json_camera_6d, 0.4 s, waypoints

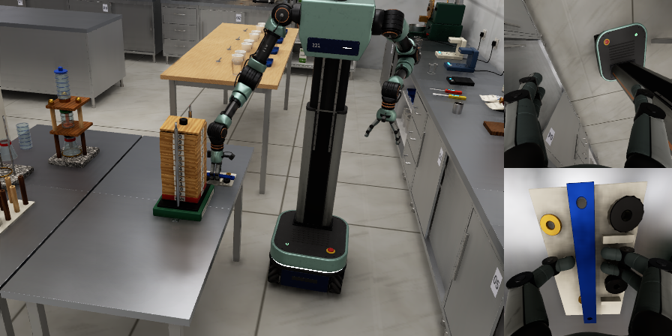R -165 43 2273, -4 89 46, -15 45 -88, 33, tips 0 -26 130, 12 25 130, -12 24 131. L 617 -144 2283, -4 89 45, -89 -24 39, 126, tips 0 75 145, 12 -74 147, -12 -74 147. Base. Camera 1085, 4 -89 -45
{"right": {"position": [-0.165, 0.043, 2.273], "rotation": [0.988, 0.103, -0.115, -0.149, 0.446, -0.883], "gripper": 0.033, "thumb": [0.000, -0.026, 0.130], "index": [0.012, 0.025, 0.130], "middle": [-0.012, 0.024, 0.131]}, "left": {"position": [0.617, -0.144, 2.283], "rotation": [-0.461, 0.385, -0.800, -0.887, -0.243, 0.394], "gripper": 0.126, "thumb": [0.000, 0.075, 0.145], "index": [0.012, -0.074, 0.147], "middle": [-0.012, -0.074, 0.147]}, "base": [0.000, 0.000, 0.000]}

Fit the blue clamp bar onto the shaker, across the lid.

{"right": {"position": [-0.165, 0.043, 2.274], "rotation": [0.986, 0.114, -0.118, -0.157, 0.442, -0.883], "gripper": 0.022, "thumb": [0.000, -0.022, 0.130], "index": [0.012, 0.018, 0.130], "middle": [-0.012, 0.018, 0.131]}, "left": {"position": [0.617, -0.145, 2.284], "rotation": [-0.454, 0.389, -0.802, -0.890, -0.239, 0.388], "gripper": 0.126, "thumb": [0.000, 0.075, 0.145], "index": [0.012, -0.074, 0.147], "middle": [-0.012, -0.074, 0.147]}, "base": [0.000, 0.000, 0.000]}
